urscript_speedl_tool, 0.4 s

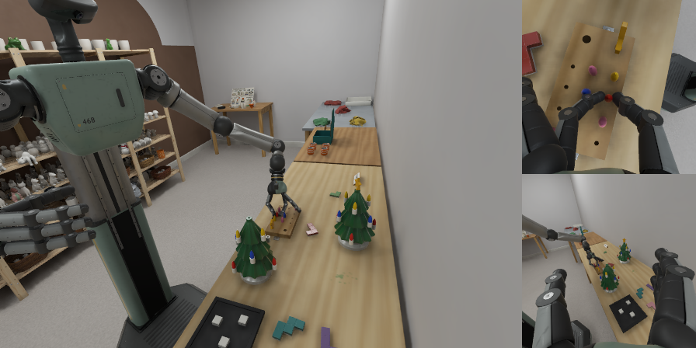R -339 195 352, 72 11 69, 69 3 -73, 126, tips 0 -75 145, 23 74 147, 0 74 147, -23 74 147. L 17 648 955, -9 84 -53, -99 0 17, 9, tips 0 14 146, 23 -103 129, 0 -13 148, -23 -103 129. Base. Camera 688, -4 42 91, 100 9 0

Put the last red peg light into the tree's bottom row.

speedl(in_tool([0.000, 0.001, 0.000, 0.00, 0.00, 0.00]), a=5) # right
rq_move(0) # right
set_thumb([0.000, 0.000, 0.000]) # right
set_index([0.000, 0.000, 0.000]) # right
set_middle([0.000, 0.000, 0.000]) # right
set_ring([0.000, 0.000, 0.000]) # right
speedl(in_tool([0.033, 0.002, -0.052, 0.00, 0.00, 0.00]), a=5) # left
rq_move(255) # left
set_thumb([0.000, -0.004, 0.001]) # left
set_index([0.000, 0.021, 0.017]) # left
set_middle([0.000, 0.008, -0.001]) # left
set_ring([0.000, 0.025, 0.019]) # left
set_base([0.000, 0.000, 0.000])
